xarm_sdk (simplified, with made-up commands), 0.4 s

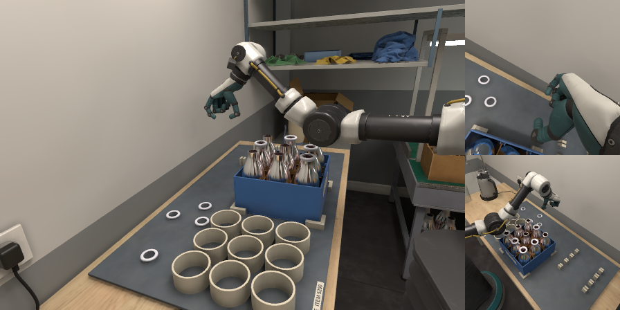R 633 -463 1187, -2 12 -99, 97 -26 -5, 33, tips 16 14 108, 16 80 110, 6 44 74, -10 40 66, -21 39 59. Base. Camera 408 422 1409, 20 -91 -36, -98 -20 -5
arm.set_servo_cartesian([632.8, -462.6, 1187.3, -177.3, -6.3, 74.8])
arm.set_gripper_position(291)
arm.move_thumb(15.6, 14.0, 108.1)
arm.move_index(15.8, 79.6, 109.5)
arm.move_middle(6.4, 44.0, 73.7)
arm.move_ring(-9.9, 40.1, 66.1)
arm.move_little(-21.1, 39.2, 59.3)
base.move(0.0, 0.0, 0.0)

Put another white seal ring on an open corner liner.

arm.set_servo_cartesian([679.4, -409.5, 1140.4, -177.5, -5.5, 56.1])
arm.set_gripper_position(293)
arm.move_thumb(15.6, 13.8, 108.6)
arm.move_index(15.8, 79.8, 109.8)
arm.move_middle(6.5, 43.9, 73.6)
arm.move_ring(-9.9, 40.1, 66.2)
arm.move_little(-21.6, 39.3, 58.5)
base.move(0.0, -0.1, 0.0)
